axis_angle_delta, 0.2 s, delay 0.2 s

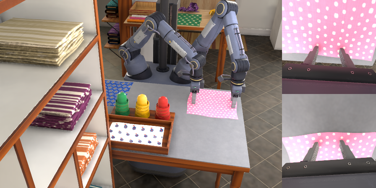R 332 227 15, 0 0 -100, -100 0 0, 56. L 331 436 15, 0 0 -100, -100 0 0, 56. Base. Camera 1716 233 940, -82 -18 -55, -20 98 -2

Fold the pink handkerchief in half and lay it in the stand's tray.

right position: -0.1 0.0 -0.5; rotation: 0.76 -0.55 -0.35 0.1
left position: 0.0 0.0 -0.4
base: 0.0 0.0 0.0
